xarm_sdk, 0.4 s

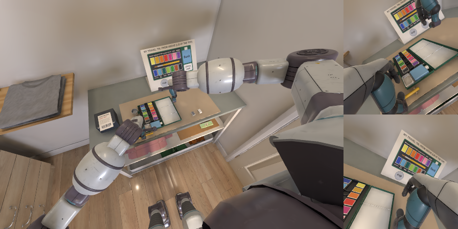R 632 -200 112, 0 -1 -100, 98 -18 0, 26, tips 24 26 133, 25 90 135, 9 55 92. L 469 42 49, -4 -5 -100, -100 -1 4, 16, tips 24 -33 133, 25 -84 135, 9 -54 92. Camera 99 -22 733, 53 -17 -83, -31 -95 0
right.set_servo_cartesian([632.4, -200.5, 111.7, -179.9, 0.4, 79.8])
right.set_gripper_position(185)
right.move_thumb(24.0, 26.0, 133.1)
right.move_index(24.7, 90.0, 135.1)
right.move_middle(8.9, 54.5, 92.4)
left.set_servo_cartesian([469.1, 41.7, 49.1, 177.9, -2.9, -89.5])
left.set_gripper_position(115)
left.move_thumb(24.5, -32.5, 133.4)
left.move_index(25.5, -83.9, 135.0)
left.move_middle(8.5, -54.2, 92.5)

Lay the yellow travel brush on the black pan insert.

right.set_servo_cartesian([632.7, -200.5, 111.5, -179.9, 0.4, 79.8])
right.set_gripper_position(186)
right.move_thumb(24.7, 26.1, 133.1)
right.move_index(24.3, 90.0, 135.1)
right.move_middle(8.9, 54.5, 92.5)
left.set_servo_cartesian([454.3, 54.2, 28.2, 180.2, 0.1, -79.2])
left.set_gripper_position(117)
left.move_thumb(24.7, -32.3, 133.4)
left.move_index(25.2, -83.9, 134.9)
left.move_middle(8.6, -54.3, 92.3)
